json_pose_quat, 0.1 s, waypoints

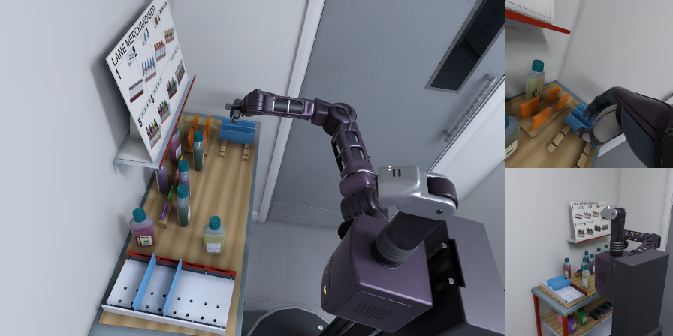R 523 -511 222, 28 -1 -96, 34 -93 11, 19, tips 13 23 105, 17 55 105, 3 55 105, -10 55 102, -23 57 92. Base. Camera 303 380 954, 9 -68 -73, -96 -25 12
{"arm": {"position": [0.523, -0.511, 0.222], "rotation": [0.032, 0.974, 0.178, 0.137], "gripper": 0.019, "thumb": [0.013, 0.023, 0.105], "index": [0.017, 0.055, 0.105], "middle": [0.003, 0.055, 0.105], "ring": [-0.010, 0.055, 0.102], "little": [-0.023, 0.057, 0.092]}, "base": [0.000, 0.000, 0.000]}

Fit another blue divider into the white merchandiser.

{"arm": {"position": [0.522, -0.569, 0.189], "rotation": [0.045, 0.985, 0.102, 0.133], "gripper": 0.020}}
